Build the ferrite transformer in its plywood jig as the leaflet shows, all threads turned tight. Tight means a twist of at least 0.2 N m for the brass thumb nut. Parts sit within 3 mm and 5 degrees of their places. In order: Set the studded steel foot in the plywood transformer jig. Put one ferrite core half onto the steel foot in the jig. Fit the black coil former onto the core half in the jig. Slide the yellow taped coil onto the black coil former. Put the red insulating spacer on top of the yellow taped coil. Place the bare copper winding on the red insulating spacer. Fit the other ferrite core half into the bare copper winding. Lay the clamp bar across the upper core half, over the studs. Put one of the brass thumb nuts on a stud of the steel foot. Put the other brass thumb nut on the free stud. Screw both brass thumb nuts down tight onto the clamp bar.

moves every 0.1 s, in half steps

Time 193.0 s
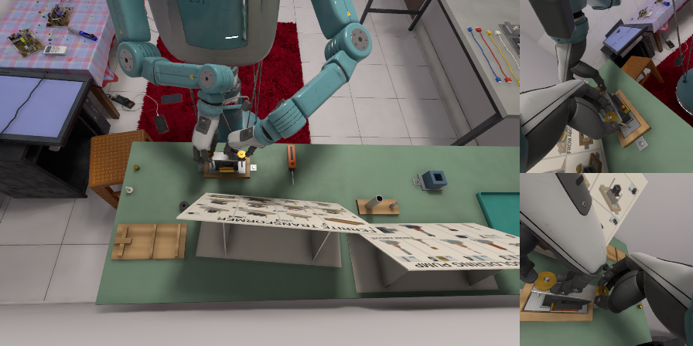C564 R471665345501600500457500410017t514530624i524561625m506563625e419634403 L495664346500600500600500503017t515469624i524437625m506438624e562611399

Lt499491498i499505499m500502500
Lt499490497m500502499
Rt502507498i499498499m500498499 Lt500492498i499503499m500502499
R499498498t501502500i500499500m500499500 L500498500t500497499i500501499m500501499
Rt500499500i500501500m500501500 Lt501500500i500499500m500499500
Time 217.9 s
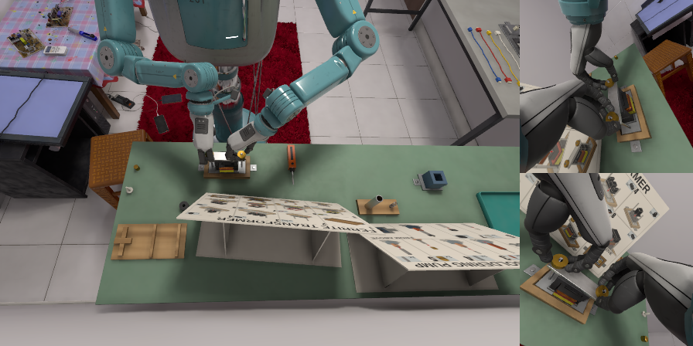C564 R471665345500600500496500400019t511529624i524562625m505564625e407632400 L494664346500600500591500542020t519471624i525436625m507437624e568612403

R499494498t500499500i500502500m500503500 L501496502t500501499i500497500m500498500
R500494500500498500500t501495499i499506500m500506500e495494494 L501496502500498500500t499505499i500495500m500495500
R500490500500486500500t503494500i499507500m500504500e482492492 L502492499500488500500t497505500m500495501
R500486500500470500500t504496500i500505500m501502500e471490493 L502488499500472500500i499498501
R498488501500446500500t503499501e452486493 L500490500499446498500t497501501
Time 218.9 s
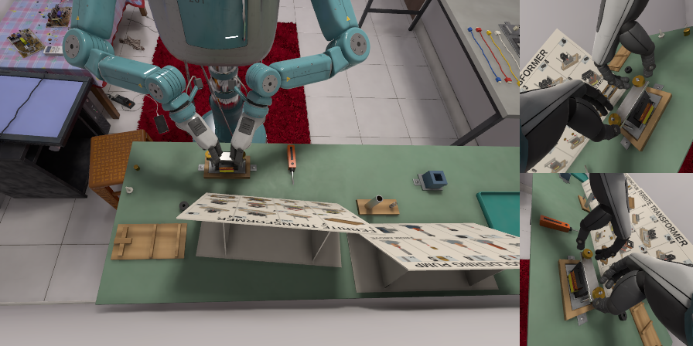C564 R471663345500600500573500431030t515524625i524569626m506569625e390624396 L495663346500600500528500596030t516476625i524431625m507431625e566619406

R500516500502466499500 L500516500500466500500
R500512500500488500500 L500514500
R500508500
hold
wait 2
Rt501506500i500493500m500495501 Lt500494500i500505500m500505500
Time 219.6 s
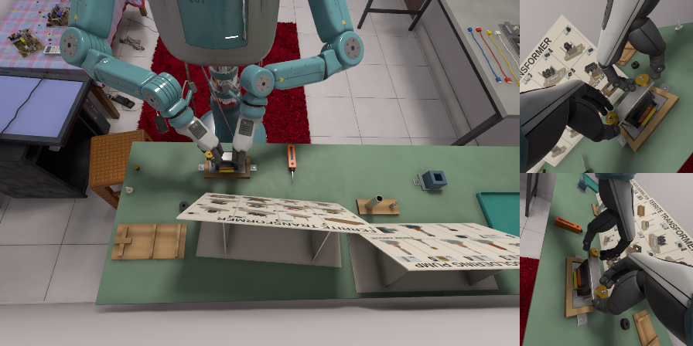C564 R471665345500600500579500439030t515524625i524569626m506569625e389623396 L495665346500600500518500598030t516476625i524431625m507431625e563622407

Rt501512500i500488500m500490501 Lt500488500i500511500m500511500
Rt500512500i500491500m500488500 Lt500488500i500512500m500512500
Rt500499499i500493499m500494499 Lt500491497i499503498m500503498
Rt501510497i499495498m500496498 Lt502477491i498508496m499507495
Rt502524491i498489495m499490494 Lt504464483i497514493m499512492
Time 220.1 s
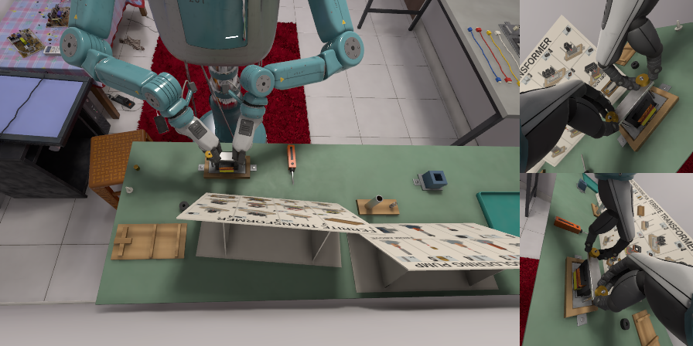C564 R471665345500600500579500439018t515528625i524560626m506562626e389623396 L495665346500600500519500598017t515470624i524437625m507438625e563622407

R498500501t504537484i497484493m499485492 Lt504464483i497516494m499514493
Rt505541480i496481492m499481490 Lt504465482i497517493
R500498500500520500500i496480491 L499498498500520500500m499514493
R502498499500556500500 L499498498500556500500i498518493
R502498499500562500500 L500496497498562501500e534466497
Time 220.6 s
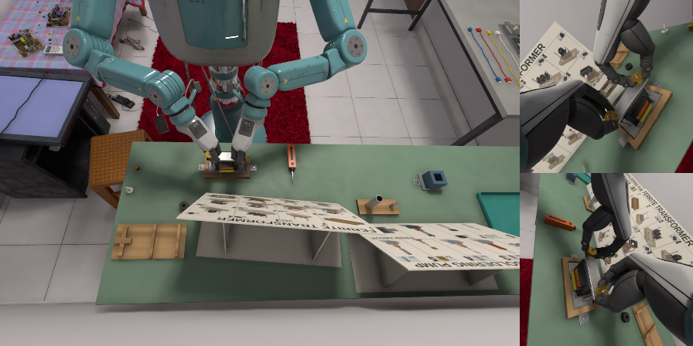C564 R471665345500600500567500426015t513531624i524559625m508562625e391626397 L495665346501600501536499593015t517467623i524437625m505439624e566620407

R500498497500536500500t507539481i496481492 L499496498498536501500
R499498498500512500500t510537482i496484493 L496496498
Rt512536484i496485494m497481491 Lt498468484i496520492
Rt512535485i497485494
R499498498500520500500t512534485i497485494m497482491 L496498501500522500500
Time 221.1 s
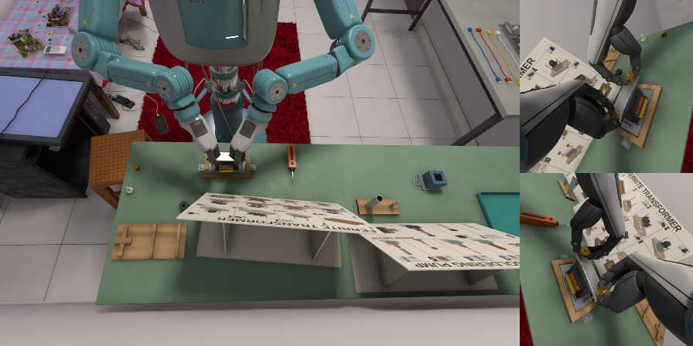C564 R471665345500600500554500416014t510531624i524558625m507563626e393627398 L495665346500600500549500587014t520467623i524436625m505440624e568617407

R499498498500556500500t512533486 L496498501500560500500t497467484
R499498498500564500500t512532486i496486494m500483492 L496496501501564502500
R499498498498538501500 L496496501501538502500t494467484
Lm501510495
hold
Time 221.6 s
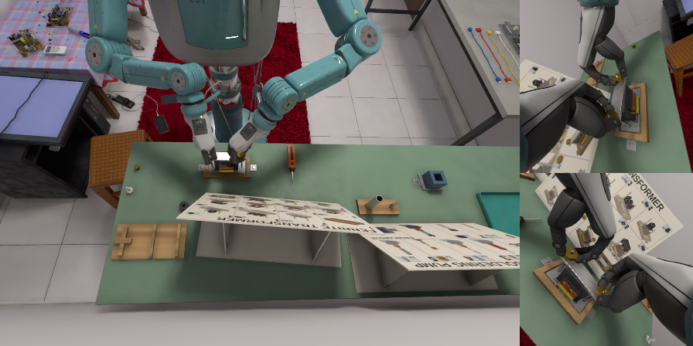C564 R471665345500600500523500403014t511531624i524559625m507562625e400631400 L495665345500600500576499565013t523467623i524436625m505441623e570613405

Lt492467484
Rt508522492i498490496m499489495 Lt497478492i498514496m500507497
Rt502505499i500498499m500497499 Lt498495498i499503499m500502499
R500496497t500499500i500501500m500501500 Lt500501500i500499500m500499500
Rt500499500i499502500m500502500 L497496503i500498500m500498500
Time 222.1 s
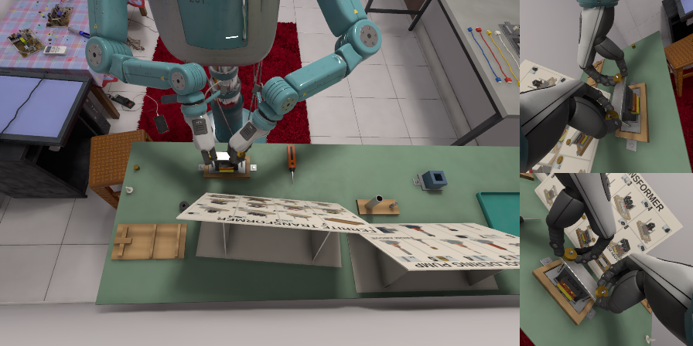C564 R471665345500600500523500403019t511527625i525560625m507562625e400631400 L495665345500600500576500565018t524470624i524434625m505440624e570613405

R500496500t500500499i499502500m500503500 Lt499501500i500498500m500498500
R500496503t501500499i500502500m500503500 L498494501t499501499i500497500m500498499
R500494503500496500500t502496500i500507500m500506500 L500494500500496500500t497505500i500496500m500495500
R498488501500484500500t503495500i500509500 L500490500500484500500t494506500i500498500m501493501
R498486501500470500500t503497501i500506500e472482489 L501488502500470500500t494505501
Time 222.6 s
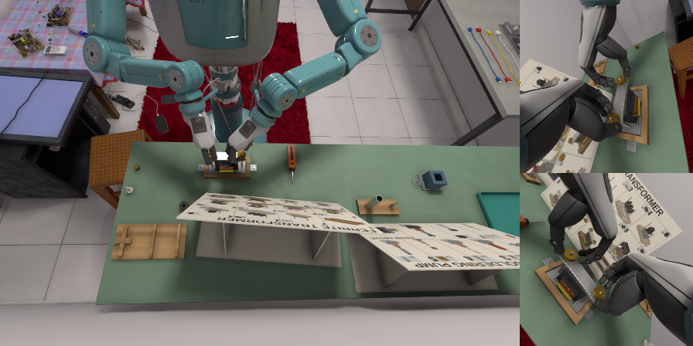C564 R470662345500600500530500405030t513524624i524569625m507569625e399630399 L494663346500600500571500570028t519475624i524431625m506433624e570612405

R500490500502458499500 L500490500500458500500t495502501m501497501
R500500500502450499500t501501500 L502498499500450500500
R499508498500448500500t501501500 L500508500500448500500
R500512500500454500500 L500512500499454498500
R500514500500474500500 L500514500499472498500
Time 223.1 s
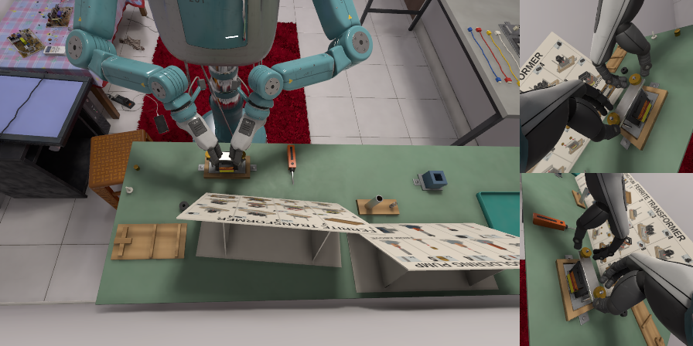C564 R471663345500600500566500425031t515524624i524570625m507570625e391625397 L495663346500600500537500593030t516476625i524431625m506431625e567618406

R500512500 L500512500
R501508502502498499500
R500502500
hold
hold
Rt500504500i500496500m500496500 L500500500t499495500i500504500m500503500
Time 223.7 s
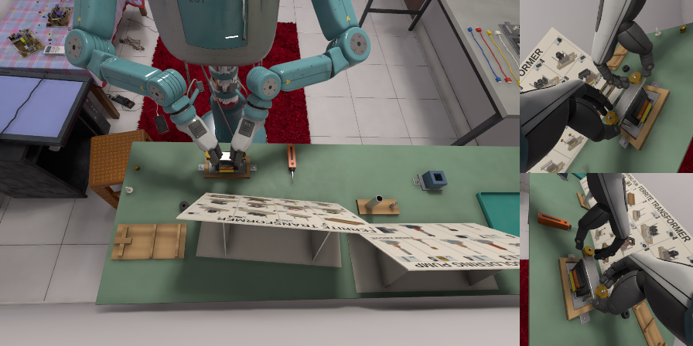C564 R470665345500600500568500426031t515524625i524570625m507570625e391625397 L495665346500600500535500594030t516476625i524431625m506431625e566619406

Rt500510500i500490500m500490500 Lt499490500i500509500m500509500
Rt500512500i500488500m500488500 Lt500488500i500512500m500511500
Rt501506498i499498499m499498499 Lt501495498i499502499m500501499
Rt502519493i498495497m499494496 Lt502482493i498506497m500504497
Rt504533485i497489494m499488492 Lt504468485i497513494m499511493
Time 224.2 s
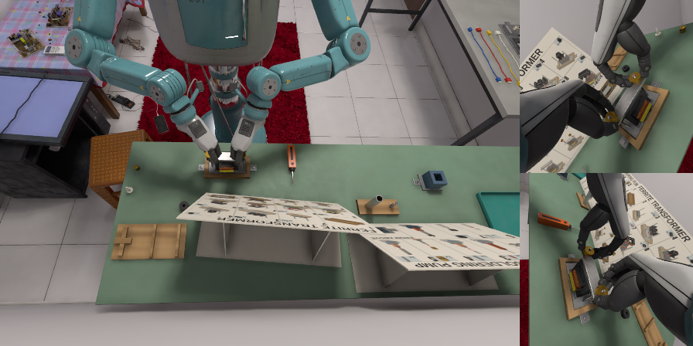C564 R470665345500600500567500426018t515530624i524563625m506563625e390625397 L495665346500600500535500594018t515469624i524436625m506437624e566619407

R502498499500512500500t504536482i498484493m499484491 L499498498500512500500t505464482i497518493m499515492
R502498499500546500500t503532485i498484494m499483492 L499498498500546500500t505466483
R502498499500566500500t502528489i498486496m499484494 L497498500501566502500t505465483i497520492m500517492
R503498500497546500500t504531486i497485495m499482492 L497498500500546503500m500516493
R502498499497518500500t508536483i497484494m499481491 Lt500465483
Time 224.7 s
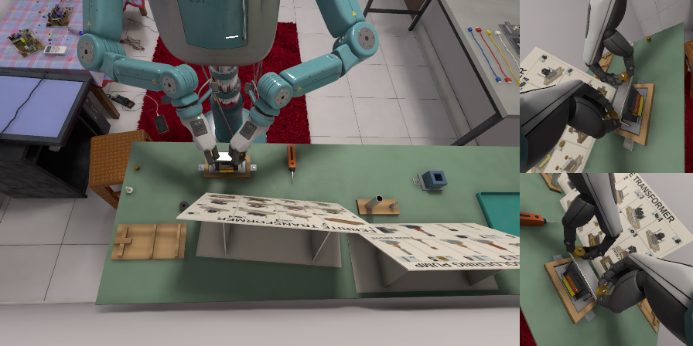C564 R471665345500600500540500408015t511532624i524560624m506563625e396629399 L495665346500600500564500577014t521467624i523436625m506440623e570615406

Rt510537482 L496496501
Ri497486494 Lt497464482m500512494
R499498496500510500500 L496498501500512500500e502488493
R500498497500544500500t511536482 L495498504502546499500
R500498497500566500500 L494498502500566500500t495465482
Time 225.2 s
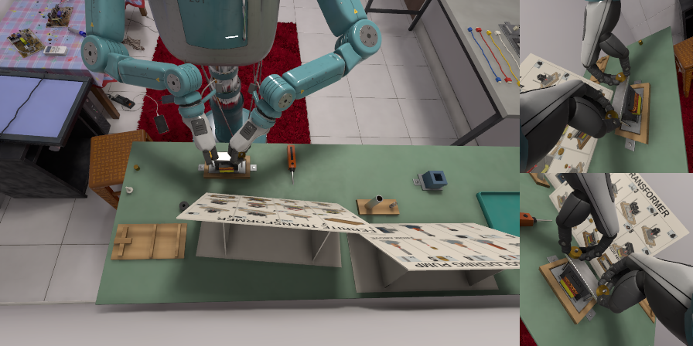C564 R471665345500600500527500404014t510532623i524559624m505562625e399631400 L495665346501600500574499567014t522467624i523436625m506440623e570612405

R499496496500548500500 L496496501500546503500
R497496497498520501500
Rt515537482 L494496502500506500500t491465483i498522492
L495498504
hold
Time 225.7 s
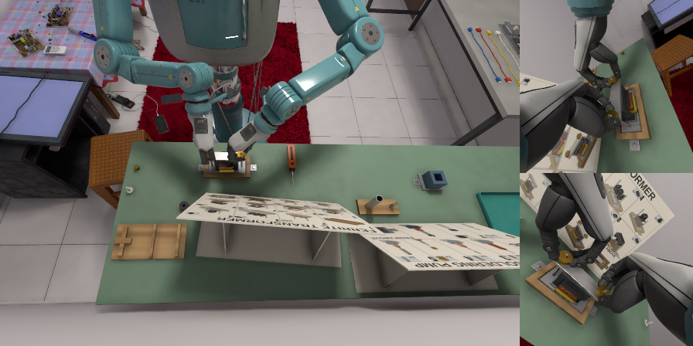C564 R471665345500600500506500400013t508532623i524559624m505563625e404632401 L495665345500600500586500551014t523467624i526436625m506441623e570610403

Rt511525490i498491496m500487494 Lt496476491i496514496m500507497
Rt503506499i499498500m500497499 Lt498494498i497502499m500502499
Rt500499500i500501500m500501500 L496496501t500501500i498498500m501500500
R497496497t500499500i500502500m500501500 Lt500501500i499498500m501499500
R499496498t501499500i500502500m500502500 L497496503t499501500i500498500m500498500
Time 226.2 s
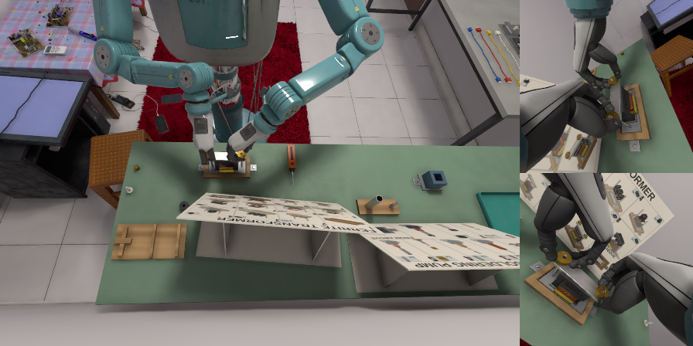C564 R471665345500600500506500400018t507529624i524561624m506564625e404632401 L495664345500600500586500550019t523470624i525435625m506439624e570610403

R498494501t501499500i500502500m500503500e496494493 L500496503t500501499i500497500m500498499
R500492500500496500500t502494500i500506500m500506500 L501494502500496500500t498506500i500495500m500494500
R500488500500484500500t505494500i499508500m500504500 L500490500500482500500t494507500i499497500m500492501
R500486500502464499500t505496500i499507501 L500488500502464499500t494505500i499499500m500495501
R498492501502434499500t504499500i500502501 L501492502502436499500t495501500m500498501e493534516
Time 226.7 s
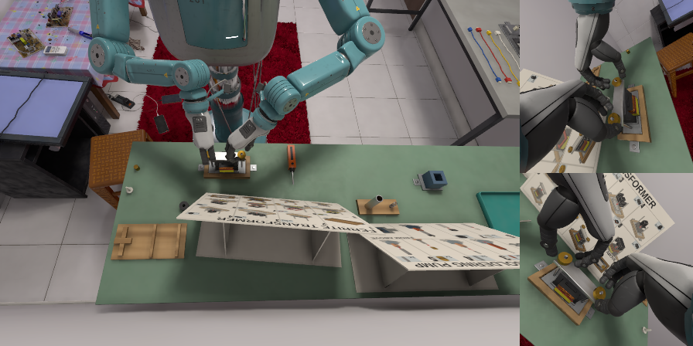C564 R471662345500600500518500402031t512524624i524570625m506569625e401630399 L494662346500600500579500561031t518476624i524430625m506431624e571610404

R498498501500418500500t503501501 L500498500500418500500
R498506501500424500500i500499500m501500500 L499508498498422501500
R499512498500444500500 L499512498498444501500t499500500
R500516497502472499500 L500514500499472498500
R500512500 L500512500
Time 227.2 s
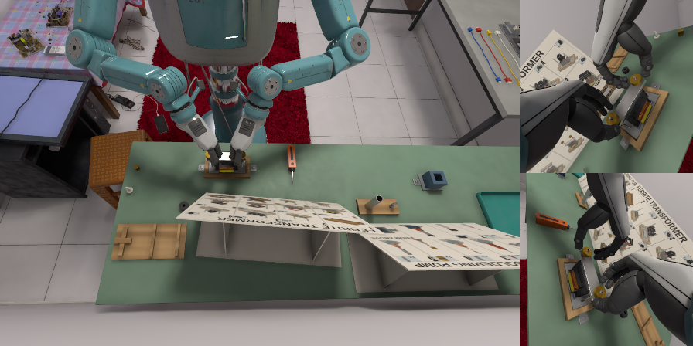C564 R470664345500600500567500426030t515524625i524569625m507569625e391626397 L494664346500600500536500593030t516476624i524430625m506431625e566619407

hold
R500502500500500500500 L501502502500500500500
hold
hold
Rt500505500i500497500m500497500 Lt499497500i500504500m501503500
Rt500510500i500491500m500491500 Lt499491500i500510500m501509500
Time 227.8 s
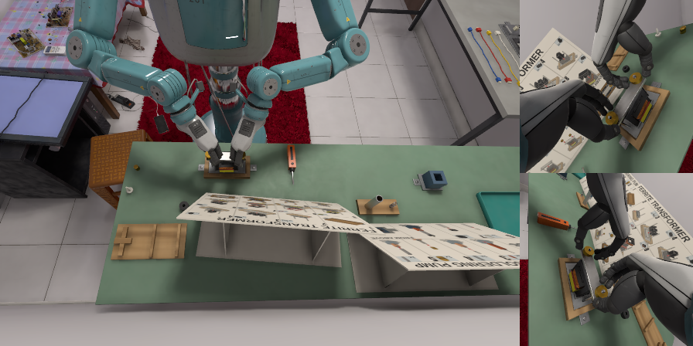C564 R471665345500600500567500426028t515525625i524569625m507569625e391626397 L495665346500600500535500594029t515475624i524431625m506431625e566620407

Rt500512499i500489500m500489500 Lt500489500i500512500m500511500
Rt501503499i500501500m500501500 Lt500490500i500506500m500505500
Rt502515495i499498498m499498497 L500502500t501498499i499503499m500501499
Rt504529488i498491496m499491494 Lt502482494i498510496m499507496
Rt505538481i497484493m499484492 Lt504469486i497517493m499515493
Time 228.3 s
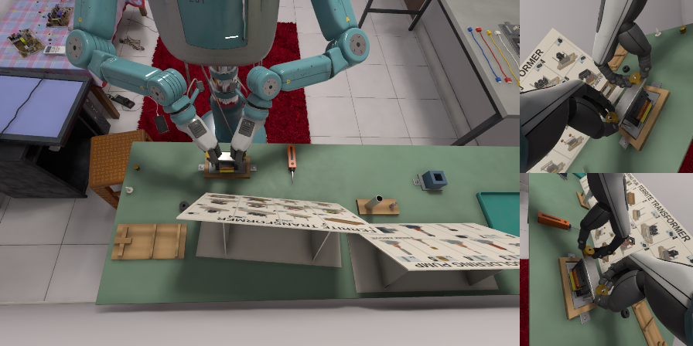C564 R470665345500600500567500426017t515531624i524563625m506563624e391626397 L494665346500600500535500594018t515470624i524438626m506438625e566620407

Lt505462481i496521491m499518491
R503498497500512500500t506537482i497482493m499483493 L500500500500510500500m499518491
R503498497500544500500 L500500500500544500500t506463481i495521491m498520490
R503498497499566498500 L500498500502566499500t507463482
R503498497499548498500 L502498499500546500500t506464482i497522491m501519491
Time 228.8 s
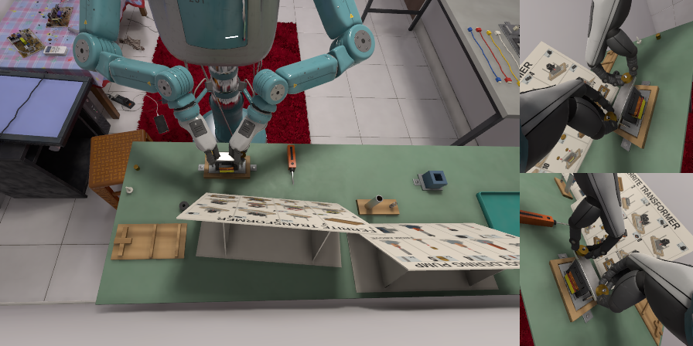C564 R470665345500600501546500411014t510533623i523562624m506562624e394629399 L494665346500600500559500581013t515467624i522438625m500441624e569616406

hold
hold
Rt513537482 Lt500464482m503515492
R502498499498512501500 L497500500501512502500
R502498499498546501500 L497500500503546500500t499465483
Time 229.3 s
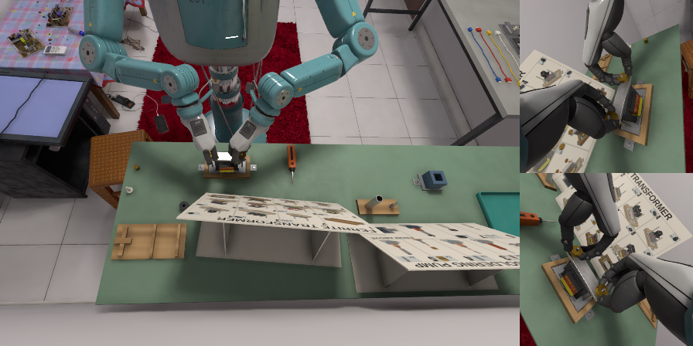C564 R470665345500600500537500407014t509533623i523562624m506561624e397630400 L495665346500600500566500575013t519468624i526439625m505441624e570615406

R503498497500566500500e554514504 L497498500500566500500t498466484i495521492m500514493
R503498497499548498500t515537482m500486493 L497498503498548501500
L495498504t492468485m500510495
Rt519537481 Lt490469486i495521491
R502496499500502500500 Lt489471486m501509495
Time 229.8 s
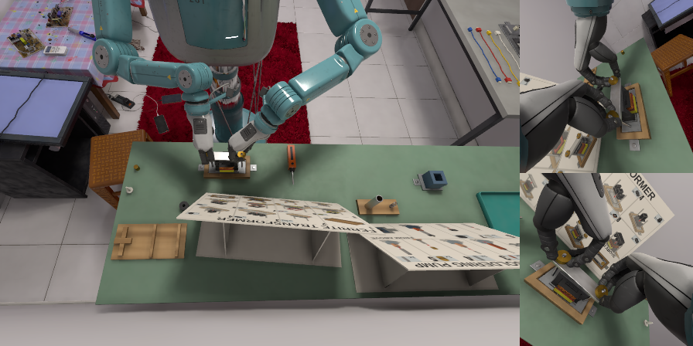C564 R470665345500600500507500400013t506533623i523561624m507560624e403632401 L495665345500600500586500551012t524467624i526437626m505443624e570612404

Lt488471487i495520492
Rt519536481i498483493 Lt487471487m501508496
Rt515528488i498485495m499494497 Lt492475491i496516495m500506497
Rt506511497i499494498m500498499 L494496505t495490497i498506498m500502499
Rt499499500i499500500m500501500 Lt500500499i500499500m500499500
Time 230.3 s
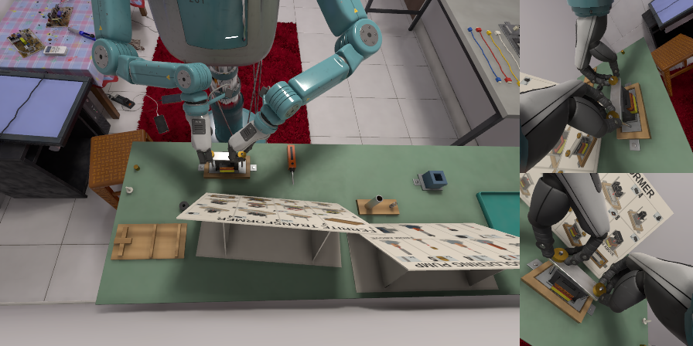C564 R469665345500600500505500400009t508535622i524563624m506555622e403632401 L495665345500600500586500552014t524469624i525437626m505443624e570612404

Rt499499500i499501500m501502500 Lt500501500m500499500
R510492499t500499500i499502500m500503500 L495496504t499501500i501498500m500498500
R508480501t501499500i500502500m500503500 L495484504t499501500i500498500m500497500
R507466502t502495500i500505500m500507501 L498470504t498503500i500495500m500494500
R503454503500498497500t506486501i501512501m500515502 L505456503503500500500t495509500i499491500m501488500
